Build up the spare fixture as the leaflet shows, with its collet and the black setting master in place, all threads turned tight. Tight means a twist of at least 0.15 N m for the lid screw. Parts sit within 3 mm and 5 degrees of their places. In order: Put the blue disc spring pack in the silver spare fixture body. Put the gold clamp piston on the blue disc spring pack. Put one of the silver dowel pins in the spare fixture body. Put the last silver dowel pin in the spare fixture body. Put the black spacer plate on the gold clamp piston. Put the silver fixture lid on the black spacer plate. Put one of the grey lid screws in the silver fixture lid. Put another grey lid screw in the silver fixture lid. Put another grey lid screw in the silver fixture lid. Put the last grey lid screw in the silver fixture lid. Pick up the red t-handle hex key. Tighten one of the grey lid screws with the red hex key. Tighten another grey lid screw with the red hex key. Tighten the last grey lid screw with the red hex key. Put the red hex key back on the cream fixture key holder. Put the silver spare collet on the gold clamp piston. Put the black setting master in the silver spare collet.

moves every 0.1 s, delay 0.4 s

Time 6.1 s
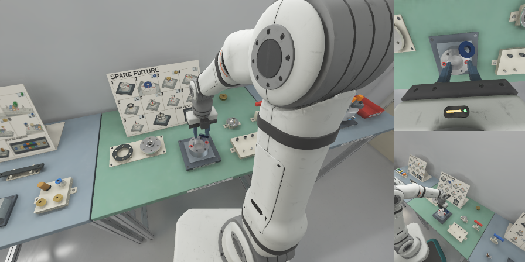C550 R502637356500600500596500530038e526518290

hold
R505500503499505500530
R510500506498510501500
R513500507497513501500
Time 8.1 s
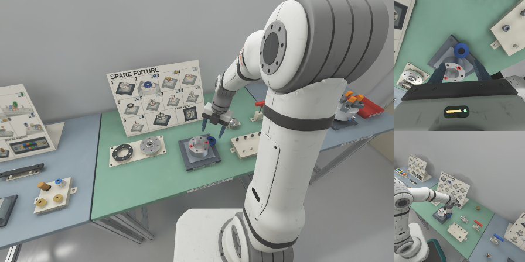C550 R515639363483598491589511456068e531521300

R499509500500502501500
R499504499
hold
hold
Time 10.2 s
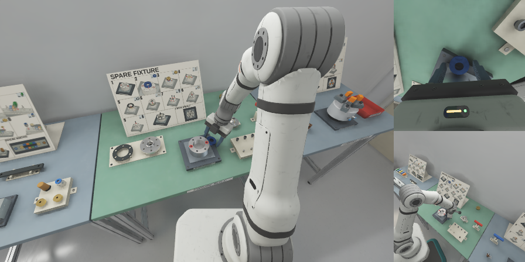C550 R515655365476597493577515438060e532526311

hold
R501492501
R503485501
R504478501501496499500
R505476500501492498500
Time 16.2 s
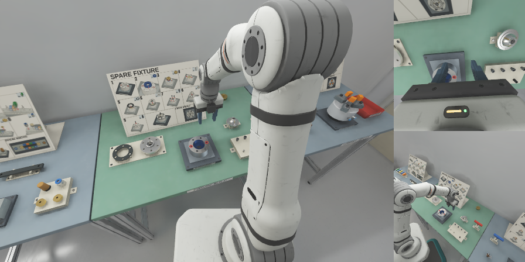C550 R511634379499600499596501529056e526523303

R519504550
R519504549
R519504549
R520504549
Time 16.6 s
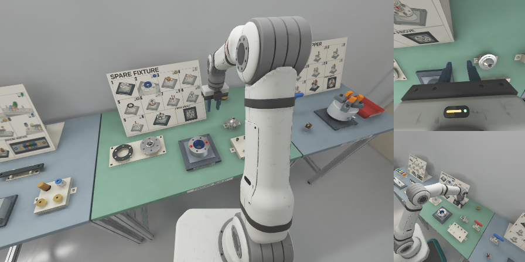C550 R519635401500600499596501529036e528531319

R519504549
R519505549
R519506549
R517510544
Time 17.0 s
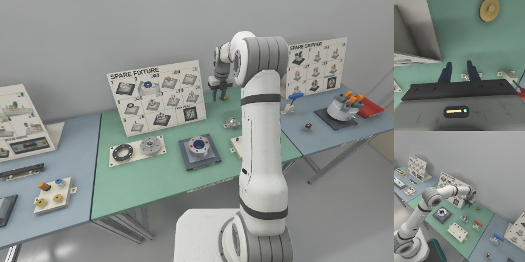C550 R527637422500600499596501529036e531544334

R514514536
R509517524
R505519513
R502514505
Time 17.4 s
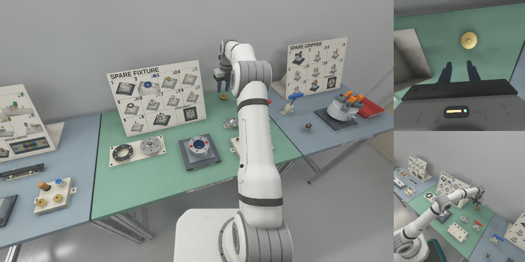C550 R536639443500600499596501529036e535564350

R500508502
hold
R500501500
hold
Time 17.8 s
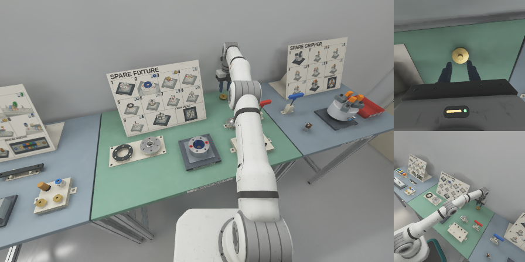C550 R539647452500600499596500529036e537585359

hold
R500504501
R500509502
R501513503
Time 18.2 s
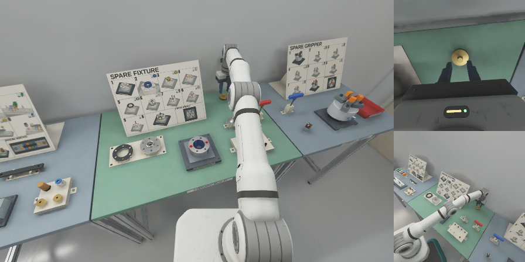C550 R539648452500600500596500529036e537586360

R501513502
R501512501
R500509500
hold
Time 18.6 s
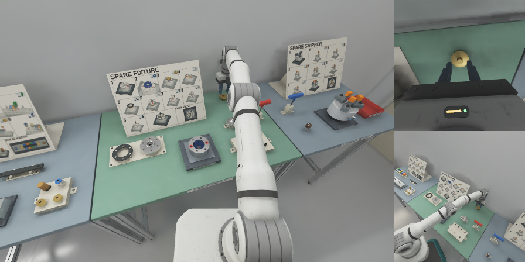C550 R539651453500600500596500529036e537587360

hold
R500499500
hold
R500500500500500500472
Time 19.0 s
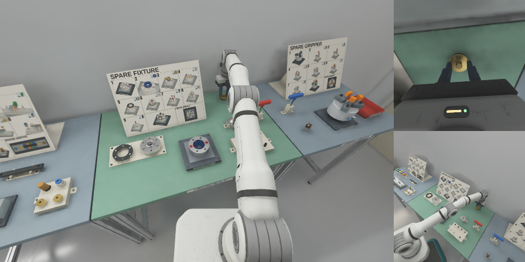C550 R540655453500600500596500529036e537590361

hold
hold
hold
hold
hold
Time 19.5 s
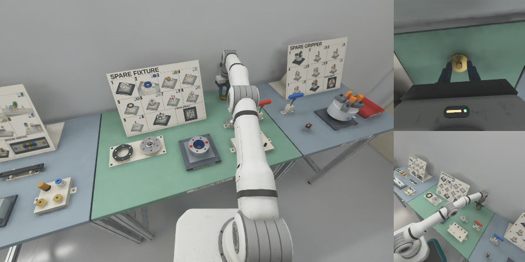C550 R540655453500600500596500529033e537590361

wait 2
R500492499
R499483498
R496472491
R493466482
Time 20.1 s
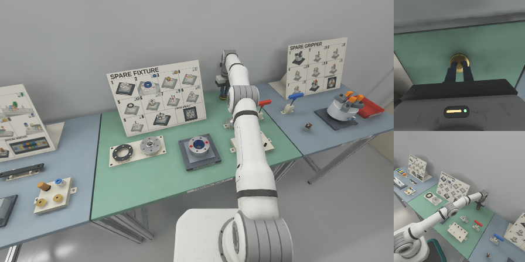C550 R540655453500600500596500529015e537590361

R488468469
R484475458
R481484451
R480489449
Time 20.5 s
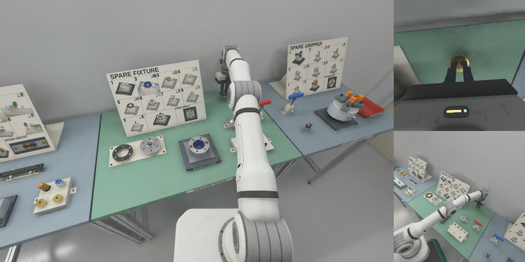C550 R538648451500600500596500529015e537585359

R480492449
R480492449
R481491449
R481491449
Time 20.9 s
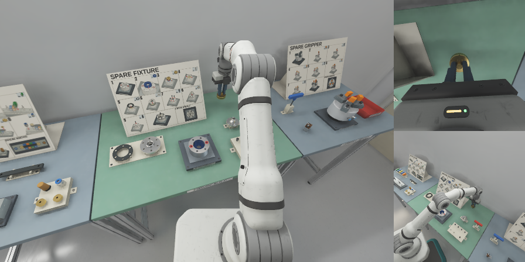C550 R531639433500600500596500529015e534557346

R480492450
R480492449
R480492449
R480492449
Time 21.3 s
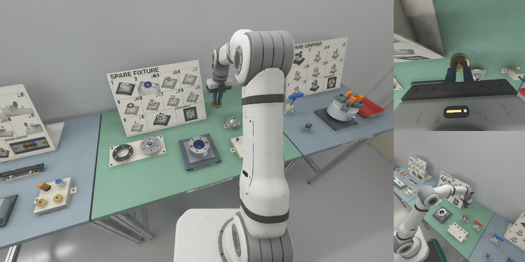C550 R523636411500600500596500529015e530540330

R480492450
R481492450
R480492449
R480494450
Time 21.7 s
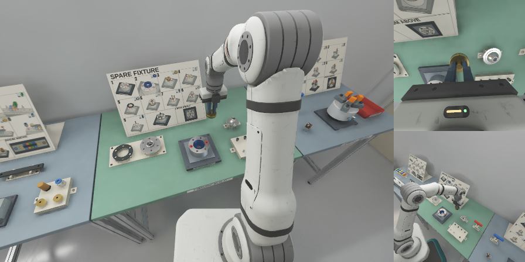C550 R515634389500600500596500529015e527528313

R482501455
R485509462
R490515475
R494518488
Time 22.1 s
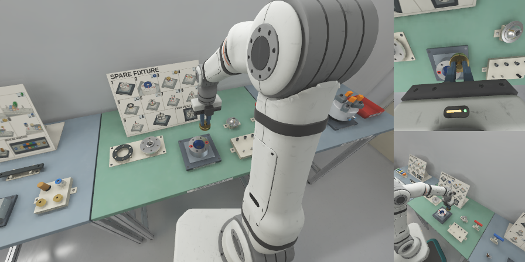C550 R506631368500600500596500529015e526520296

R498515496500500500500
R500509499
hold
hold
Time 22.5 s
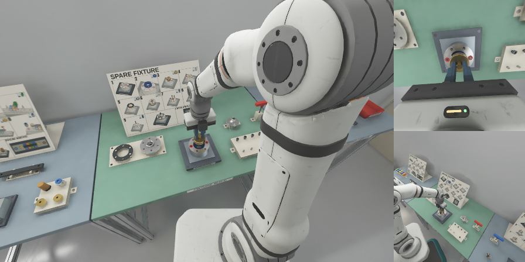C550 R501636354500600500596500529015e526518287

hold
hold
R500499500
R500501500
R500502500
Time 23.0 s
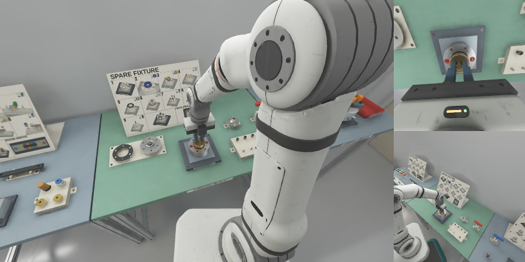C550 R501639353500600500596500530015e525518289

R500503500
R500504500
R500505500
R500504500
R500504500
R500504500
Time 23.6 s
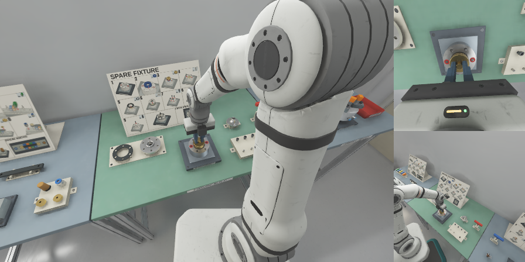C550 R501641353500600500596500530015e525519290

R500505500
R500505500
R500504500
R500504500
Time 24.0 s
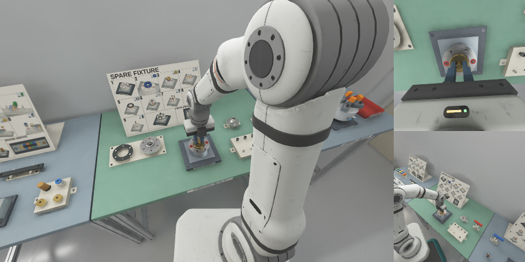C550 R500643353500600500596500530015e524519292

hold
R500499500
hold
hold
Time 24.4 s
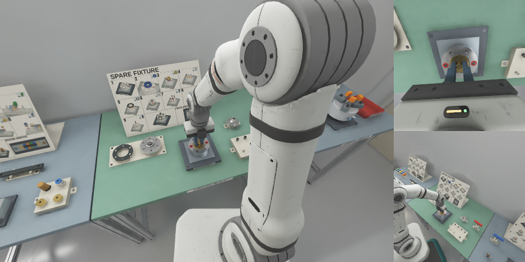C550 R500645353500600500596500530015e523520294

hold
hold
hold
R500500500500500500511
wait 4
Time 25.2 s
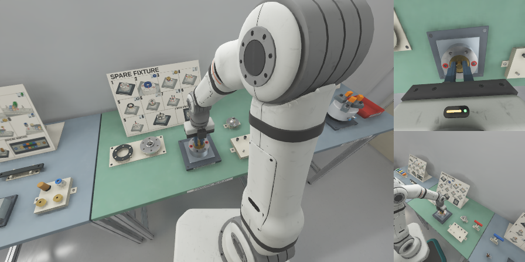C550 R500645353500600500596500530015e523520294

hold
R500492499
R502483499
R510475499
R521472499
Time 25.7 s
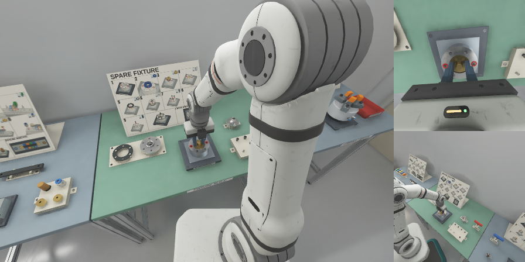C550 R500645353500600500596500530026e523520294

R536479499
R549490498
R555500498
R555505498500500499496
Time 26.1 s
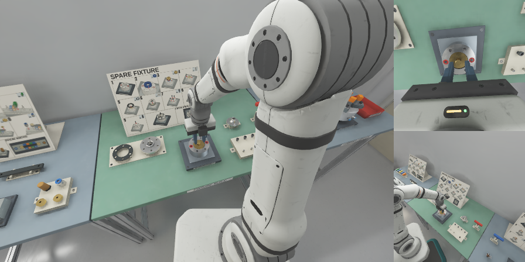C550 R502639353500600500595500530026e526518289

R555507498
R555509497
R550513498
R542516498
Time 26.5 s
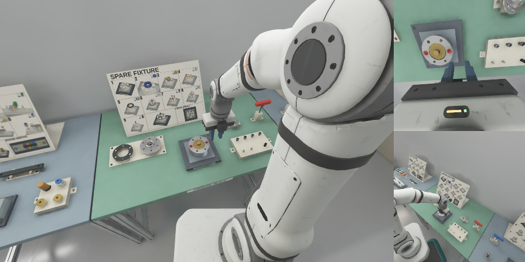C550 R521634352499600500596501530026e532516282

R528519499
R516520499
R507516500
R502510500
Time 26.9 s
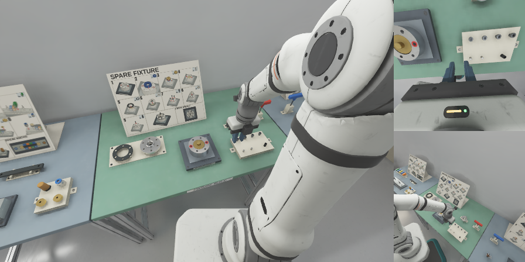C550 R543638351499600500596500530022e537517284

R500505500
hold
hold
hold
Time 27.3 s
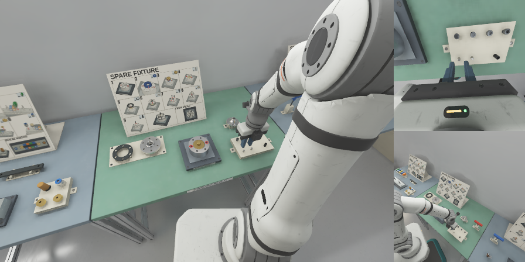C550 R551645351500600500595500530022e540518290

R499504499
R499510498
R499515498
R500517499
R500515499
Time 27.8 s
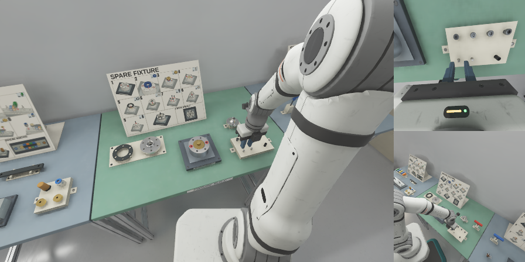C550 R551647351500600500596500530022e540518291

R500510499
R500505500
hold
R500500500
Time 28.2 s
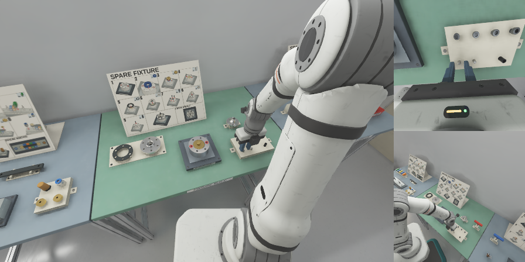C550 R551652350500600500596500530022e541520296

R500500499500500500478
hold
hold
hold
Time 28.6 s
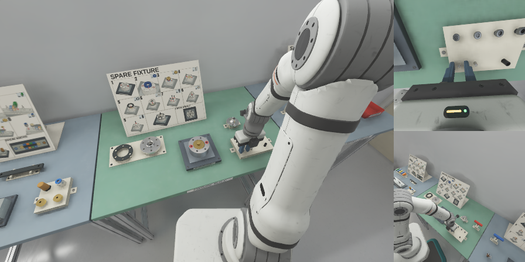C550 R551655350500600500596500530022e541521298

hold
hold
hold
hold
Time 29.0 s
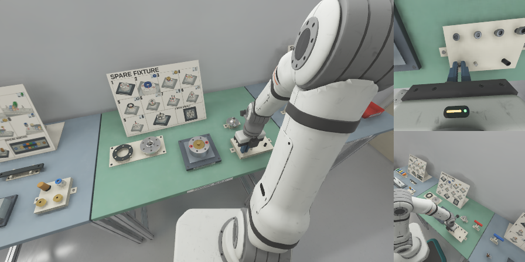C550 R551655350500600500596500530007e541521298

R500492500
R499482500
R495471500
R487465500
R473465500
R459470500
R450480500
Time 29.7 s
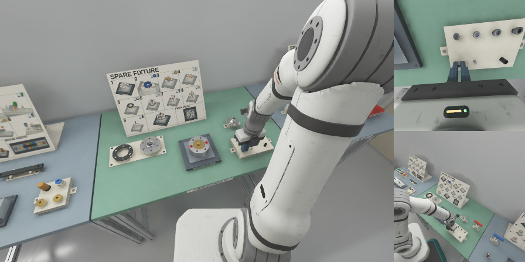C550 R550652350500600500596500530007e540520295

R446488500
R444491500
R444492500
R444493500
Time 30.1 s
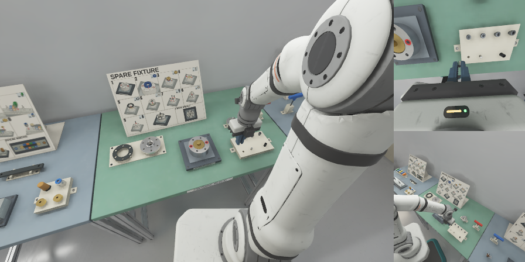C550 R540638350501600500596499529007e536516283

R445495500
R449502500
R456509500
R470516501
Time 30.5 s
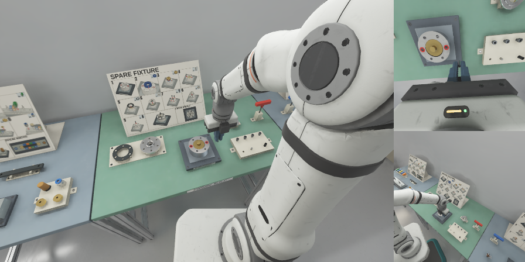C550 R517633350501600500596499530007e531516280

R485520501
R495517501
R499510500
R500504499
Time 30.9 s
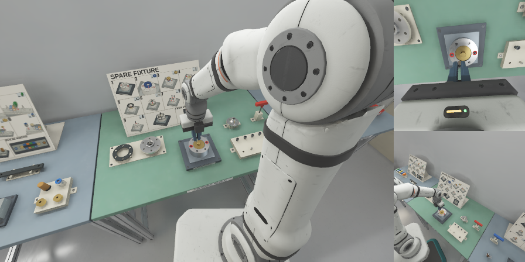C550 R496633350501600500596499530007e526517284

R500502499
hold
hold
hold
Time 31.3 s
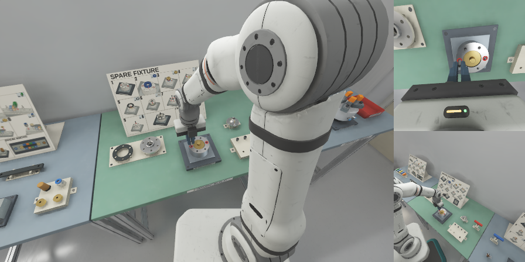C550 R492640351500600500596500530007e522519289

R500500500
R500502500
R500503500
R500504500
R500505500
